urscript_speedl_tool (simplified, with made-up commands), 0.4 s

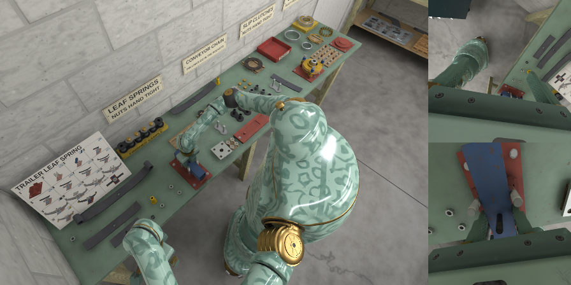R -127 1182 610, 0 100 0, 71 0 70, 45. L -166 840 123, 0 100 0, -87 0 50, 110. Base. Camera 1268, 0 85 53, 100 0 0

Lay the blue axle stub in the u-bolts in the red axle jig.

right: speedl(in_tool([-0.003, -0.001, 0.020, 0.00, 0.09, 0.00]), a=5)
right: rq_move(175)
left: speedl(in_tool([0.000, 0.000, 0.000, 0.00, 0.00, 0.00]), a=5)
left: rq_move(0)
set_base([0.000, 0.000, 0.000])
